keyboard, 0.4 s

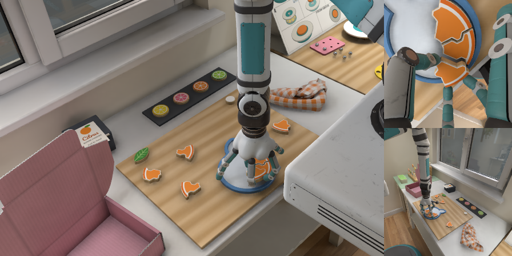R 82 870 783, 0 100 0, 38 0 -93, 52, tips 0 -33 146, 100 -32 140, 20 28 146, -20 27 146, -90 -29 145. Base. Camera 926, -6 66 75, 100 10 0

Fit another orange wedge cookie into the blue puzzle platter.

> a1 f13 x14 thumb 0 -2 1 index 2 -1 -2 middle 1 1 0 ring -1 2 1 little -5 -2 -2
